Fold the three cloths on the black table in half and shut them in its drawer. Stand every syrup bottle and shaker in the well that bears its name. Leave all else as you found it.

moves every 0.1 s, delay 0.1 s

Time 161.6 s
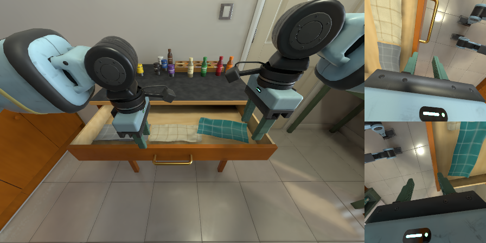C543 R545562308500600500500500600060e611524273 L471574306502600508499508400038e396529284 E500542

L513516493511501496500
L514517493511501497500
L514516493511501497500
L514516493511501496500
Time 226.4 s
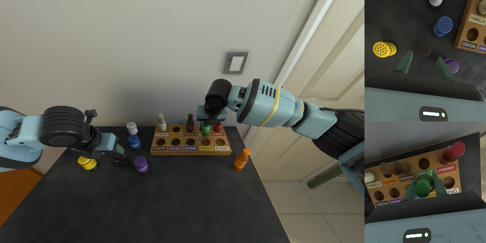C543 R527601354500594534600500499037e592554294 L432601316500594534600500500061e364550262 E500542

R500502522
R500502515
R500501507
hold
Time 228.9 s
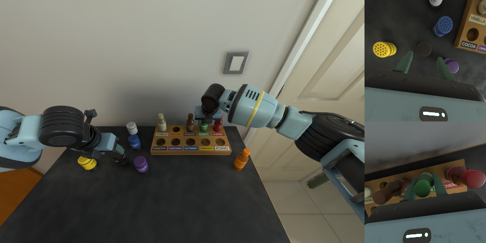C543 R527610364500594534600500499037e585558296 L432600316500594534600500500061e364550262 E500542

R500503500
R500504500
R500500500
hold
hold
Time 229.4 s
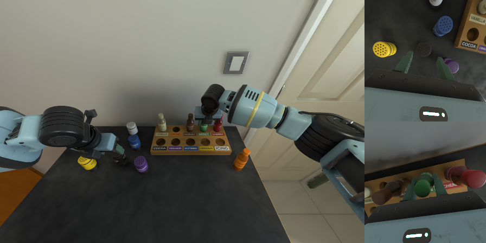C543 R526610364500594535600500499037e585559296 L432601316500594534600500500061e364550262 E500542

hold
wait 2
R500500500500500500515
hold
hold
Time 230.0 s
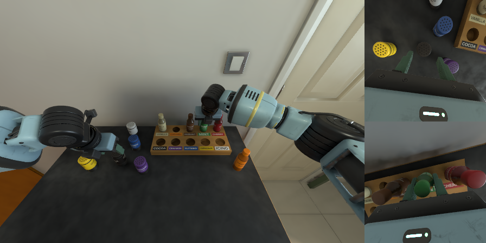C543 R527610364500594534600500499044e585559296 L432600316500594534600500500061e364550262 E500542

hold
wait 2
R500494498
R500487495
R500479490
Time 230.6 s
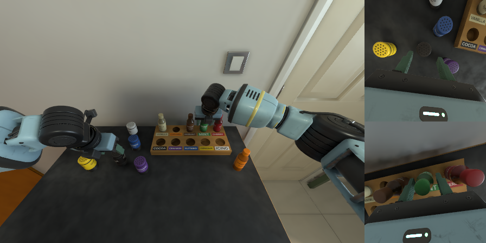C543 R526609364500594535600500499052e586558296 L432600316500594534600500500061e364550262 E500542

R500475485
R500477479
R500483474
R501488471
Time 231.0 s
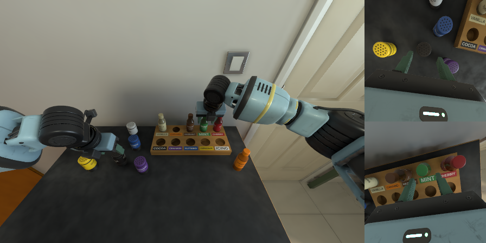C543 R527599356500594535600500499052e589554295 L432600316500594534600500499061e364550262 E500542

R503489469e516493494
R507492470e518493492
R512494471
R516495472
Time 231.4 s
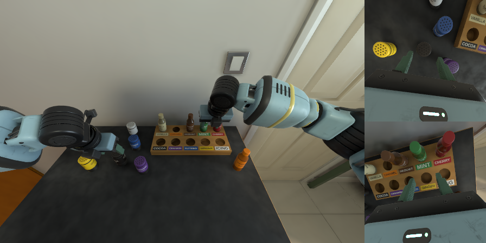C543 R529595343500594535600500499052e597552292 L432600316500594534600500499061e364551262 E500542

R520497473
R521496474
R522497474
R522497474
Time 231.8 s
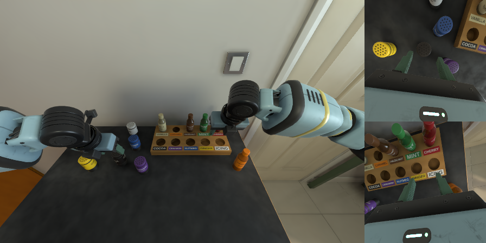C543 R537593332500594535600500499052e607552286 L432601316500594534600500499061e364551262 E500542

R522497474499499500500
R522497474
R522497474e523495479
R522497474
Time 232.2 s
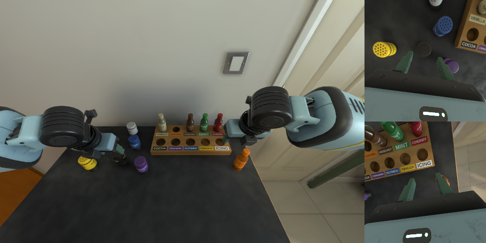C543 R546592320500594535600500500052e617552278 L432601316500594534600500499061e364551262 E500542

R521497475
R519500478
R517505483
R512514492
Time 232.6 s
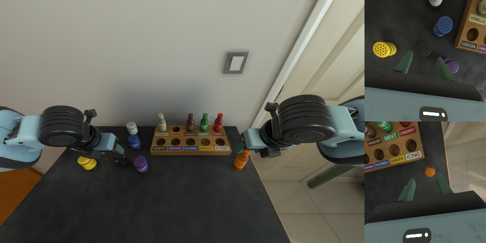C543 R555591310500594534600500500052e627550268 L432600316500594534600500499061e364550262 E500542

R506521500
R502521505
R500516506
R500509503
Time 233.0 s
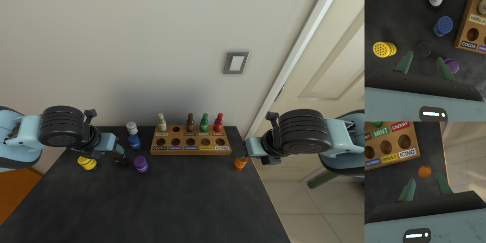C543 R558599310500594534600500500052e629553263 L432600316500594534600500500061e364550262 E500542

hold
hold
hold
R500502501
R500506502
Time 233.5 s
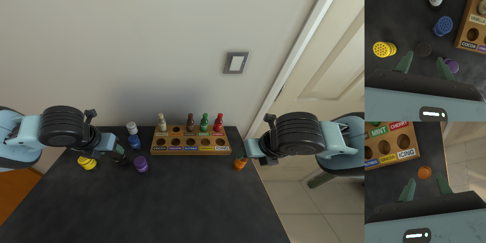C543 R558601310500594534600500500052e629555263 L432600316500594534600500500061e364550262 E500542

R500511504
R500513505
R500515505
R499515505e498503502
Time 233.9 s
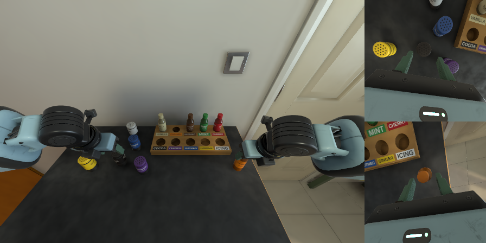C543 R558605312500594534600500500052e629556264 L432600316500594534600500500061e364550262 E500542

R499515505
R500514505
R500512504
R500508503
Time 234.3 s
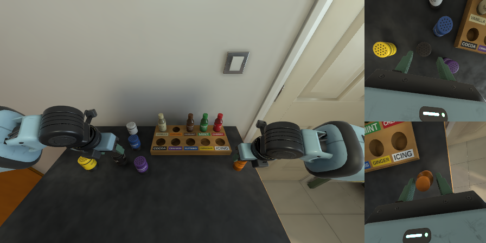C543 R557611314500594534600500500052e628558264 L432600316500594534600500500061e364550262 E500542

hold
hold
R500500500
hold
R500500500500500500495
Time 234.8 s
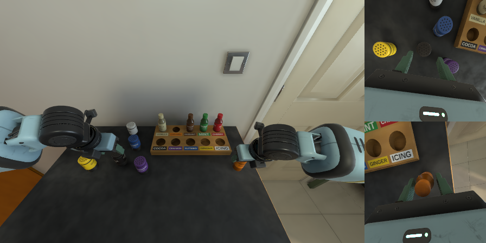C543 R557613315500594534600500500052e628559265 L432600316500594534600500500061e364550262 E500542

hold
R500500500500500500495
hold
R500500500500500500495
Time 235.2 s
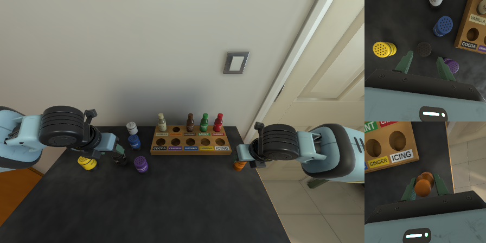C543 R557613315500594534600500500042e628559265 L432600316500594534600500500061e364550262 E500542

hold
R500500500500500500495
hold
R500500500500500500495
hold
R500500500500500500504
hold
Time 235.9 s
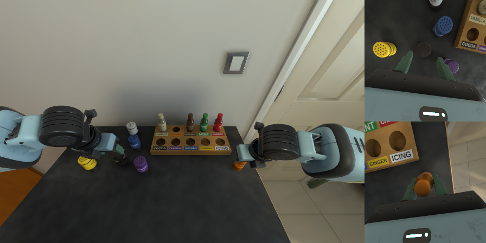C543 R557613315500594534600500500037e628559265 L432600316500594534600500500061e364550262 E500542

hold
R500494500
R500487500
R500478501
R498472501500501500500
R493474502
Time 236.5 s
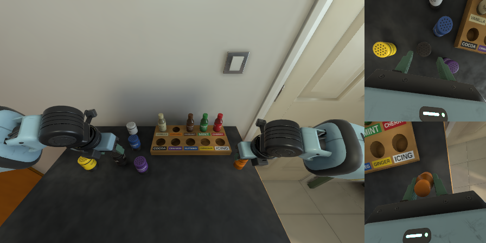C543 R557608315500594534600500500037e628558265 L432600316500594534600500500061e364550262 E500542

R488480503
R480489506
R474495508e481497523
R471498509
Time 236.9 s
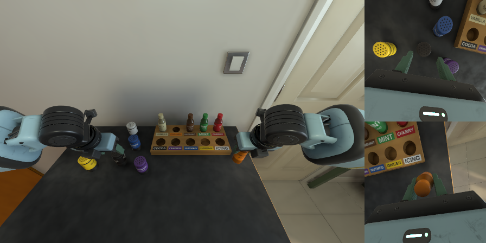C543 R552600316500594534600500499037e624555270 L432600316500594534600500500061e364550262 E500542

R470499509
R469499508
R470499508
R470499509
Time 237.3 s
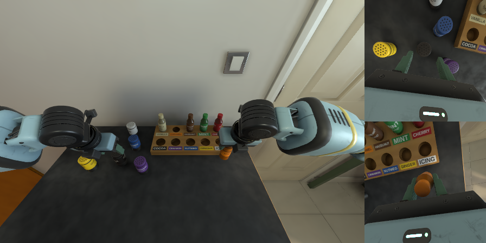C543 R539599320501594534600500499037e613555281 L432600316500594534600500500061e364550262 E500542

R470499509
R470499508e473497517
R470499508
R469499509
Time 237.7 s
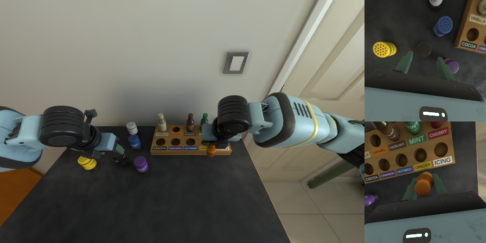C543 R526599324501594534600500499037e601555289 L432600316500594534600500500061e364550262 E500542

R470499509
R471499511
R472499513
R472499514
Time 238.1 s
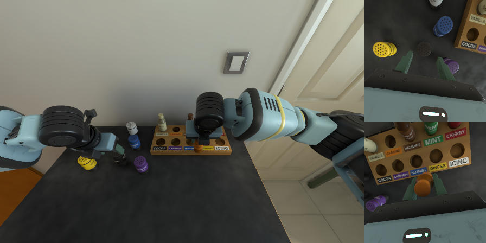C543 R513599328501594534600500499037e588555295 L432600316500594534600500500061e364550262 E500542

R473500515
R473500516e473496506
R474500517e472495505
R475500517e473497504
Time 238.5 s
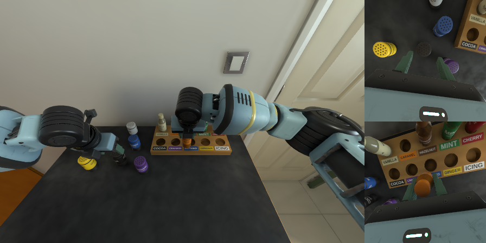C543 R502599335500594534600500499037e576555298 L432600316500594534600500500061e364550262 E500542

R477501519
R484501523
R490502527
R495503529
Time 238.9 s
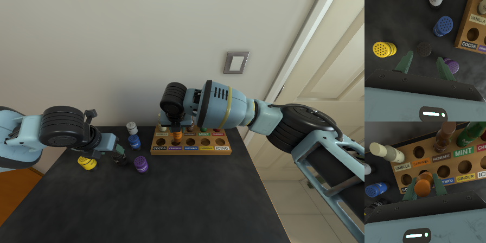C543 R492600344501594534600500499037e565554300 L432600316500594534600500500061e364550262 E500542

R497504530
R498504531
R500504530
R500503524
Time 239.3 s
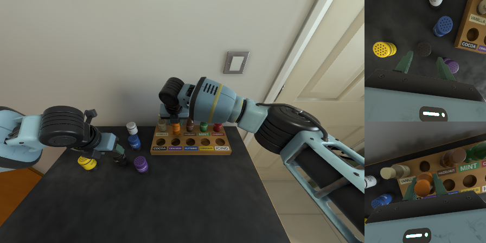C543 R491601357500594534600500499037e557554300 L432600316500594534600500500061e364550262 E500542

R500502516
R500501508
hold
hold
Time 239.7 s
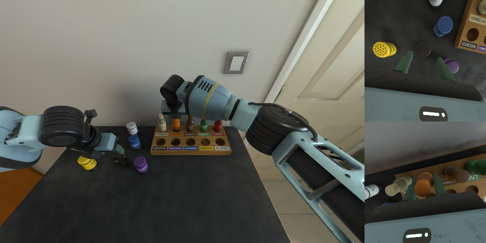C543 R491603364500594534600500499037e552555299 L432600316500594534600500500061e364550262 E500542

hold
R501501500
R500502500
R500504500
R500504500
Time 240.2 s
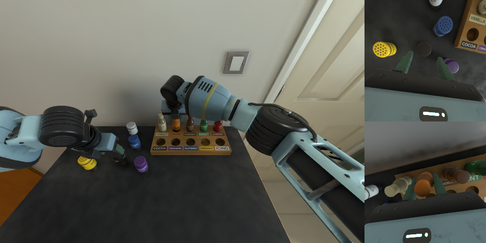C543 R491603365500594534600500499037e552555299 L432600316500594534600500500061e364550262 E500542

R500504500e501498500
R500503500
R500502500
R500503499
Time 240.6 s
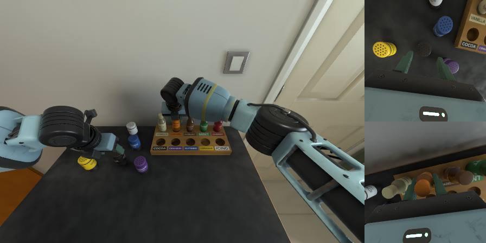C543 R491605365500594534600500499037e552555299 L432600316500594534600500500061e364550262 E500542

R500504499
R500505500
R500504501
R500503500
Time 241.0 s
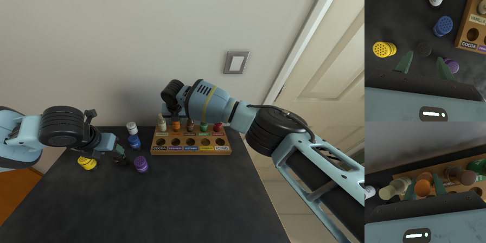C543 R491607364500594534600500499037e552556299 L432600316500594534600500500061e364550262 E500542

R500503500
R500504500
R500504500
R500504500
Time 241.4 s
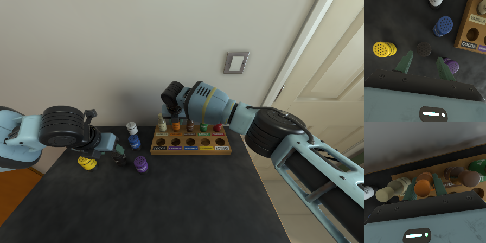C543 R491608364500594534600500499037e552557299 L432600316500594534600500500061e364550262 E500542

R500503500
R500503500
R500503500
R500503500
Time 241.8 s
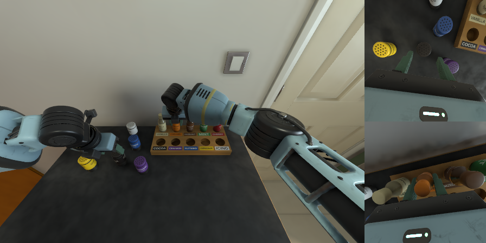C543 R491610364500594534600500499037e552558299 L432600316500594534600500500061e364550262 E500542

R500503500
R500500500
hold
hold
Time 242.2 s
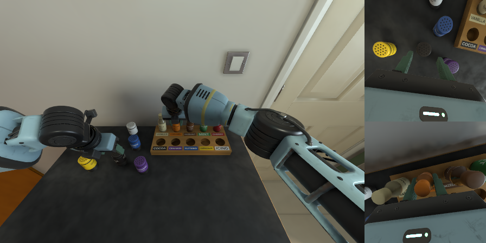C543 R491610364501594534600500499037e552558299 L432601316500594534600500500061e364550262 E500542

hold
hold
hold
R500500500500500500515
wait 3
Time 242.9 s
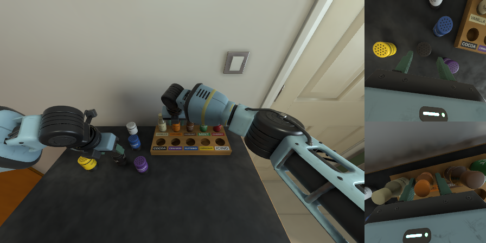C543 R491610364501594534600500499052e552558299 L432600316500594534600500500061e364550262 E500542

hold
hold
R500493497
R500484493
R500475485
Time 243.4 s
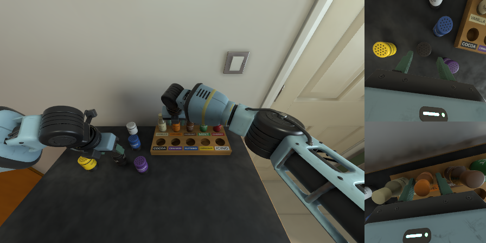C543 R491609364500594534600500499052e553557299 L432600316500594534600500500061e364550262 E500542

R500471477
R501474470
R502480464
R508485464e523493500
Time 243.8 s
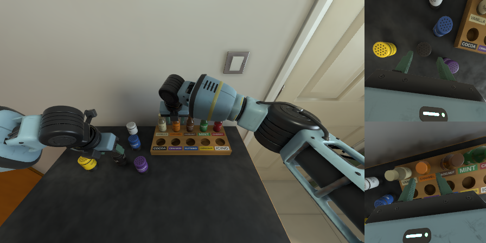C543 R491598355500594534600500499052e559553300 L432600316500594534600500499061e364550262 E500542

R515487467499500500503e527493499
R525490472499500500500e533496497
R533492476500500500503e538498495
R538493479
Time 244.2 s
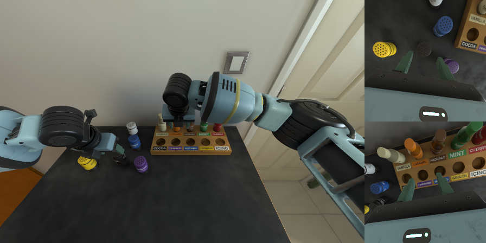C543 R497592341500594535600500499055e570551300 L432601316500594534600500499061e364550262 E500542

R539493480499500500500
R540493481
R540493481499500500503
R540494480
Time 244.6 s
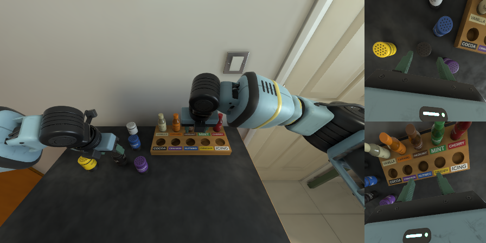C543 R513589332500594535600501499056e588551296 L432601316500594534600500499061e364551262 E500542

R540494481500500500503e540496481
R540495483
R541496484
R542497485499500499500
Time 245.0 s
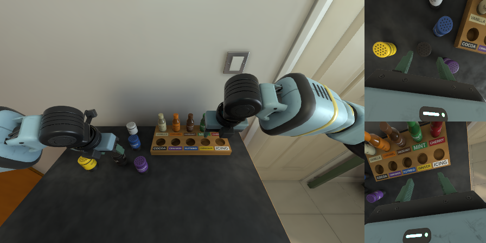C543 R531586323499594535600501499062e605550287 L432601316500594534600500499061e364550262 E500542

R542498486499500499505
R542498486
R542498486
R542498486
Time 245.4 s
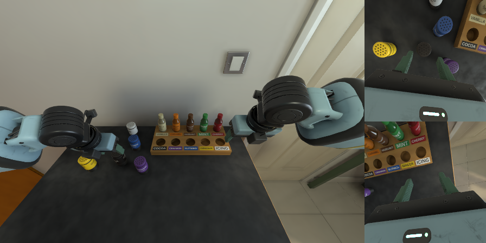C543 R549585317500594534600501499067e621550275 L432600316500594534600500499061e364550262 E500542

R542498486500500500504e532496457
R542498486e528494455
R542498486500500500503
R542498486
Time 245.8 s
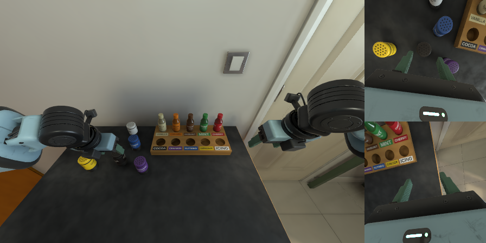C543 R567584311500594534600501499071e634549256 L432600316500594534600500499061e364550262 E500542

R542499486
R542498486
R542498486500500500505
R542498487
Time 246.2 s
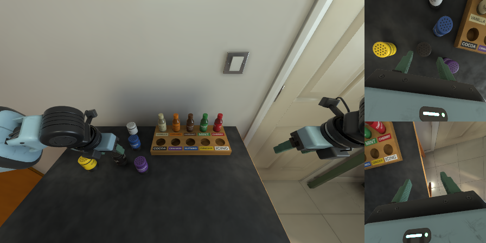C543 R585584304499594534600501500074e642547235 L432601316500594534600500499061e364551262 E500542

R540498487
R532498490
R523499493
R512500496
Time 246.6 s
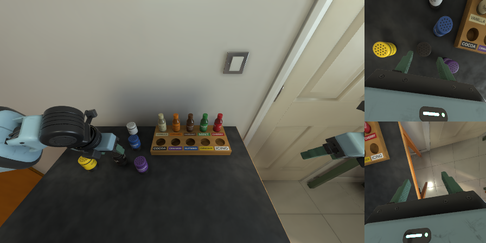C543 R602583299499594535600501500079e644545217 L432601316500594534600500499061e364551262 E500542

hold
hold
hold
L500503501
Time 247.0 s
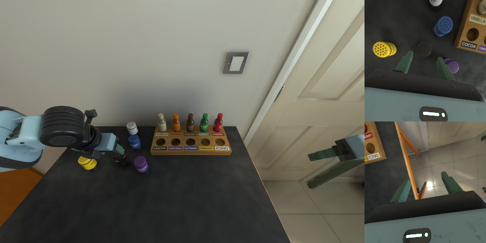C543 R605583298499594534600501500079e644544213 L432601316500594534600500500061e364551262 E500542

L500507502
L499512504
L499515505
L499516505
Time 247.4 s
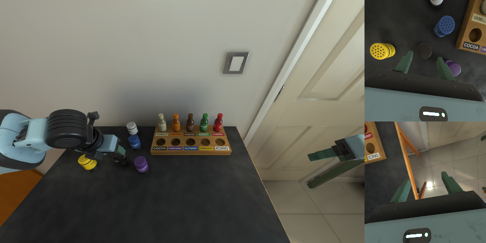C543 R605583298499594534600501500079e644544213 L432604317500594534600500500061e364552262 E500542

L499516506
L499517506
L499516505
L499513504
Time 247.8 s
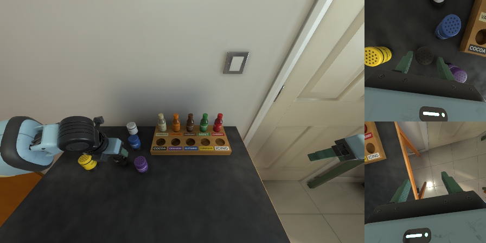C543 R605583298499594534600501500079e644544213 L432612320500594534600500500061e365555263 E500542

L499508503
L500504501
hold
L500500500
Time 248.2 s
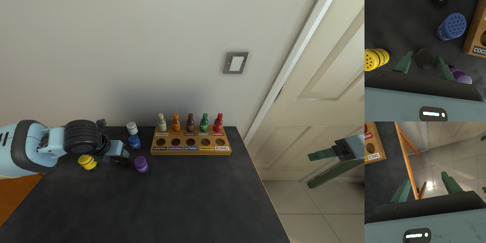C543 R605583298499594534600501500079e644544214 L432615321500594534600500500061e365556263 E500542

hold
L500500500500500500496
hold
L500500500500500500496
L500500500500500500496
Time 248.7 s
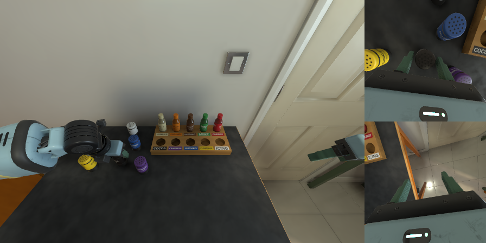C543 R605583298499594534600501500079e644544214 L432615321500594534600500500054e365556263 E500542

L500500500500500500496
L500500500500500500496
L500500500500500500496
L500500500500500500496
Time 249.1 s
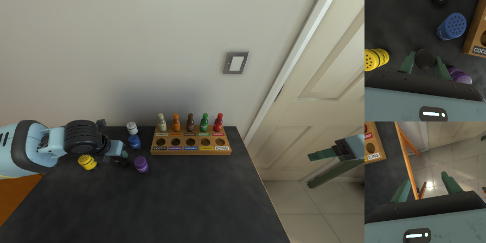C543 R605583298499594534600501500079e644544214 L432615321500594534600500500046e365556263 E500542

L500500500500500500496
L500500500500500500496
L500500500500500500496
hold
L500500500500500500496
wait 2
L500494500
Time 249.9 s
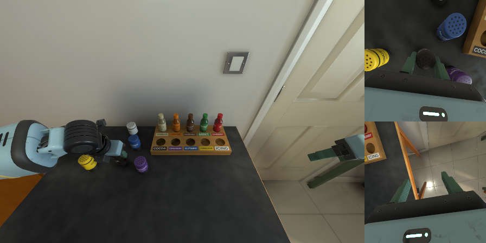C543 R605583298499594534600501500079e644544214 L432615321500594534600500500043e365556263 E500542

L500487500
L500479500
L500473500
L500469500
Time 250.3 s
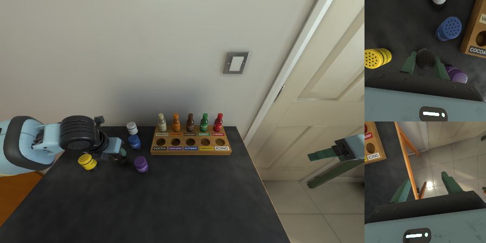C543 R605583298499594534600501500079e644544213 L432610321500594534600500500043e365555263 E500542

L500469500e501485502
L501471501
L504474503
L511482506
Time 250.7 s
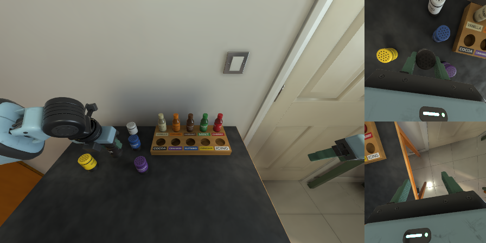C543 R605583298499594534600501500079e644544213 L432596321500594534600500500043e365549264 E500542

L517490510
L522496513
L525499514501501500500
L527501515
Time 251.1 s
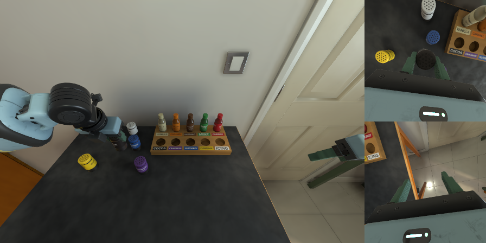C543 R605583298500594534600501500079e644544213 L438591324500594534600500500043e370547271 E500542

L527501515e521498522
L526501515e524497522
L526501515e523498520
L527502514
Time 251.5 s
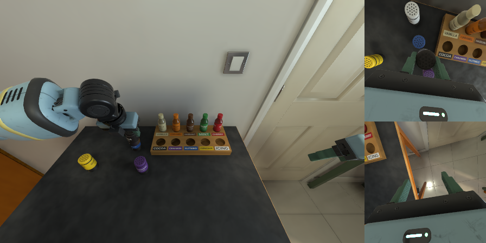C543 R605583298500594534600501500079e644544213 L450591331500594534600500499043e380547280 E500542

L527501515
L526501515
L525502514
L523506513
